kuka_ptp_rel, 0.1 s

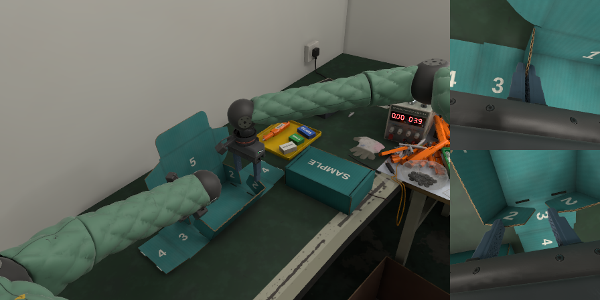R joints 83 44 -91 98 84 -85 -42, 808 -215 842, 0 0 -100, 100 10 0, 66. L joints 93 25 -113 102 50 -67 95, 844 9 804, 57 4 -82, 6 -100 0, 3. Torso joints 601. Base. Camera 158 338 1557, 65 -48 -59, -65 -76 -10

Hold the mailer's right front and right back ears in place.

R: PTP_REL {A1 -0.19, A2 -0.15, A3 0.20, A4 -0.38, A5 -0.98, A6 0.98, A7 -0.15}
L: GRIP(5.1)
